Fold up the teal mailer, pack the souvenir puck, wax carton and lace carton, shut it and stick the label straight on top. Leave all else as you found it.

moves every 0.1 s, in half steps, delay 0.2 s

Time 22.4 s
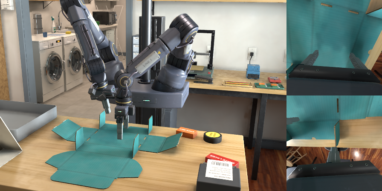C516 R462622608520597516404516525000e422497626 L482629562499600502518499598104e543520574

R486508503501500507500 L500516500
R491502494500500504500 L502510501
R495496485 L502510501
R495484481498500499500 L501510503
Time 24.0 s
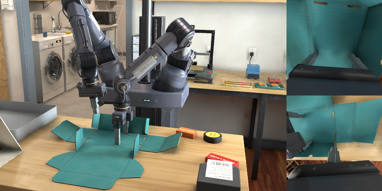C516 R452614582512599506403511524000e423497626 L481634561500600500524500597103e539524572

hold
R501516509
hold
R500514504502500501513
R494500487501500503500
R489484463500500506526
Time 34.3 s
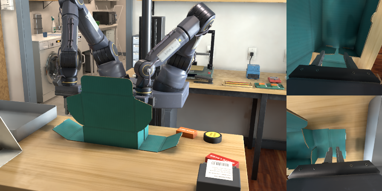C516 R422613577498600495403499526012e418496631 L503617553498600493527508596063e560509581

R450546512
R481550505
R499536502
R502516501
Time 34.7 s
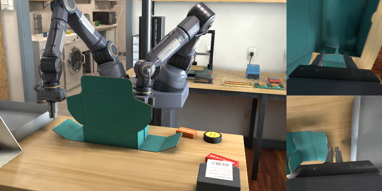C516 R405620580499600501404499527007e410502630 L503617553498600493527508596064e560509581

hold
hold
hold
hold
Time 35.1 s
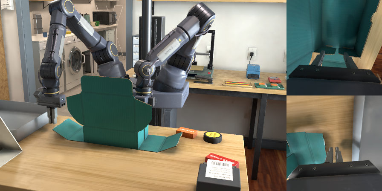C516 R404625580499600501404499527007e410505627 L503617553498600492527508596064e560509581

hold
R502500501
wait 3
R511518504 L502518505502500501496
R520534508500500500510
R522532505 L503518508504500500500
R517512500499500502526 L503518508507500499500
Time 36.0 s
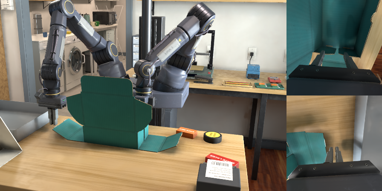C516 R406628580499600501404499527007e410505626 L503617553498600492527508596063e560509581

R513492499 L503518508507500499500
R521478496501500498526 L503518510507500499500
R521470496e501486513
R522468494500498500519 L502518505
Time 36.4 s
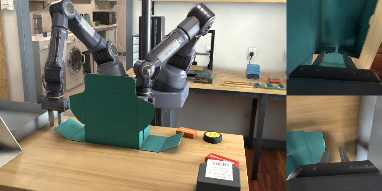C516 R408629581498600500404498527039e411506624 L503617554499600496527505596059e560510581

R522470494
R531476493498500499517
R528482494
R524484495
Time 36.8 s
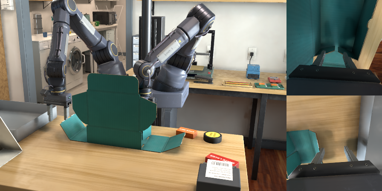C516 R412623580498600501404498527072e412503627 L503617554499600496527504596059e560511580

R516490498
hold
R502500501
hold
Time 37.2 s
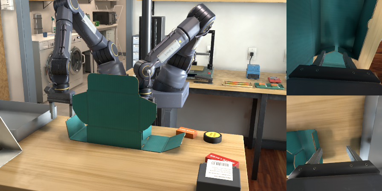C516 R415620579499600500404499527080e415501627 L503617554499600496527504596059e560511581

R504498500
R522486494497500501500
R540474486492500503500
R552462484485500505500
R554458483479500504500
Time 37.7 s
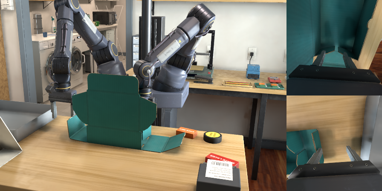C516 R418619578498600499404499527080e416500627 L503617554499600497527504596059e560511580

R563460482475500503500
R570470481475500498500
R575486481476500490500
R575500481476500484500
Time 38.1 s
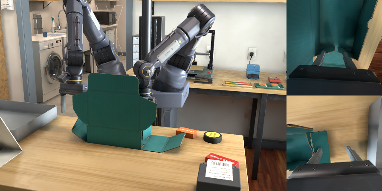C516 R430611574495599483404500527080e424493632 L503618554499600497526503596059e560511580

R572516482475502481500
R571526484474502479500
R559532487479502477500
R548530489484502476500
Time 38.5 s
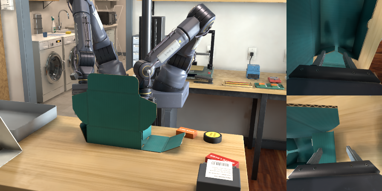C516 R445612570506594466405516527080e430491631 L503617554499600497526503596059e560511580

R527520496491500485500
R511508500496500494500
hold
hold
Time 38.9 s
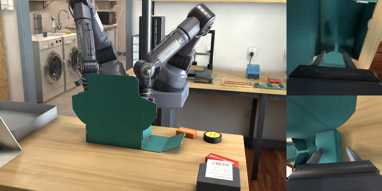C516 R453617568517588456408531526080e432494625 L503617554499600497526504596059e560511580

R506506496501500513473
R511512489500500528466
R510518485497500533500
R501526487495502533461
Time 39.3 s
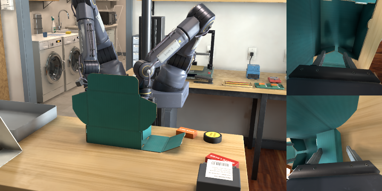C516 R454618567513589456407526526080e436494624 L503617554499600496526504596059e560511580

R494534489497502529500
R493538491496502526477
R496538494495500517500
R499538497496500511495
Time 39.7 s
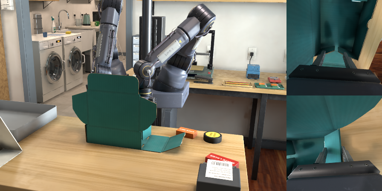C516 R454624565493589454404506527040e467498619 L503617554499600497526503596059e560511580

R497528501
R497518503497500501488
R491510505
R492508503500500500490
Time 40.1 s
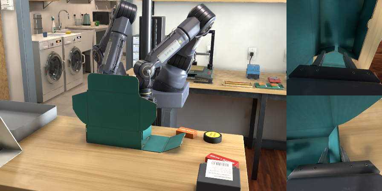C516 R453629564486587452404499527033e482507616 L503617554499600497526503596059e560511580

R490506504500500500490
R490504504500498500491
R492504503500498500491
R495504502500500500493
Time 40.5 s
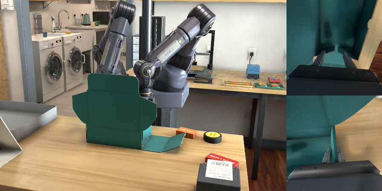C516 R451630565486587452404500527014e481507615 L503617554499600497527503596059e560511580

R497502501500500500494
R499502502500500500495
R499502502
hold
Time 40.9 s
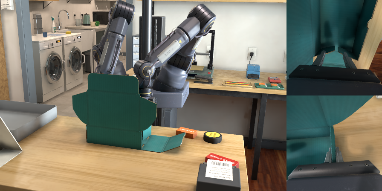C516 R451630565487587452404500527008e480507614 L503617554499600497527503596059e560511580

hold
hold
hold
hold
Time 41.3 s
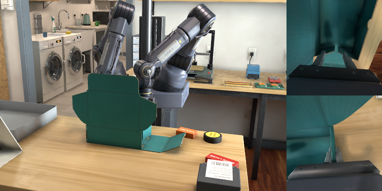C516 R451630565487587452404500527008e480507614 L503617554499600497527503596059e560511580

R499504502501500507510
R499506502503500514512
R497510503506500522500
R495514502506502528506
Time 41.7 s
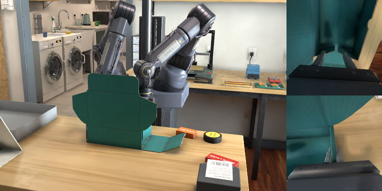C516 R451630565486587452404499527008e481507614 L503618554499600497527503596059e560511580

R497516501503500525500
R500522500501502518500
R500530500
R500534500499504508500
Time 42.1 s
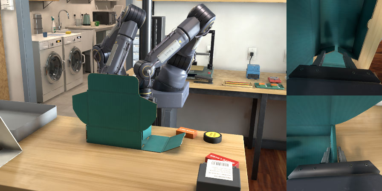C516 R449631566473586456405483525022e491512617 L503618554499600497527503596059e560511580

R500534500
R500530500496502505500
hold
R501528498496502505497
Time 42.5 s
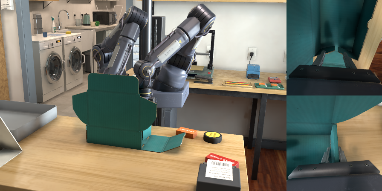C516 R449632566471586458405480525022e494514617 L503618554499600497527503596059e560511580

R501528498496502505496
R501528498494502504509
hold
hold
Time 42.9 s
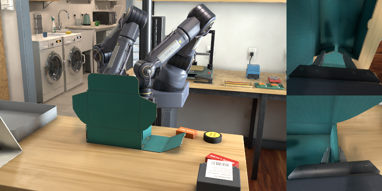C516 R449632566472586458405481525022e493513616 L503618554499600497527503596059e560511580

hold
R501526498495500507497
R501526498495500507509
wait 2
R501510498494502504510 L503494503e510500502
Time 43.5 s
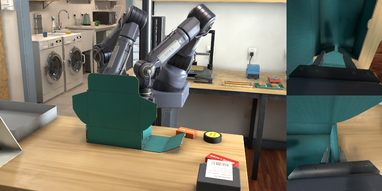C516 R449632566472586459405481525022e493513616 L503618554499600497527503596059e560511580

R503496497494502500504 L508472501501496498495
R507490499497502490500 L519466497500482500500
R507484503506502481493 L533472494500466500487
R507478509514502476500 L551486491500450500500
